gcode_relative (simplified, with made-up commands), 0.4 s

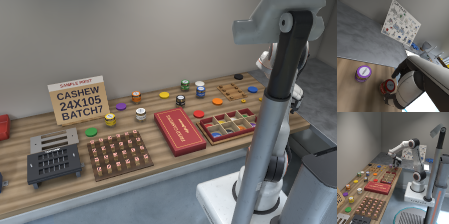R 417 -403 67, -1 0 -100, -49 -87 0, 38, tips 21 25 177, 22 107 178, 9 62 105, -14 57 94, -31 56 85. Camera -435 537 914, 74 -29 -61, -35 -93 1

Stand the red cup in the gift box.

G91 G1 X0.2 Y-0.5 Z-5.3 A0.0 B0.0 C0.0 S37.6
